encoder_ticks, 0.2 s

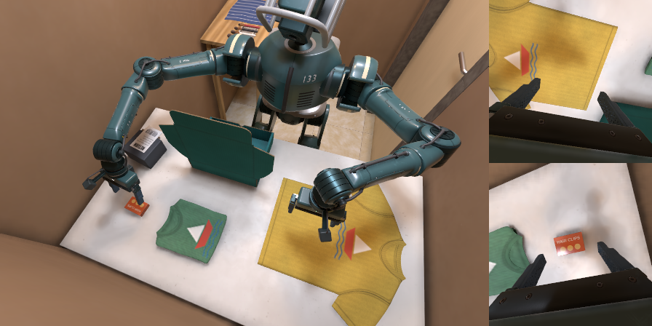R joints 106 49 -113 63 -81 68 -162, 617 -421 91, 29 -3 -96, -9 -100 1, 99. L joints 107 36 -94 86 103 -97 50, 507 182 171, 0 0 -100, 0 -100 0, 110. Torso joints 288. Base. Camera 748 96 832, -45 -21 -87, -35 94 -4
3249,2611,760,2769,1121,2827,200,99,3266,2460,978,3024,3223,944,2616,110,288,0,0,2048

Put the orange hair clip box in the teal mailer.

3195,2588,764,2733,1120,2781,193,99,3266,2461,978,3024,3223,944,2616,110,288,0,0,2048
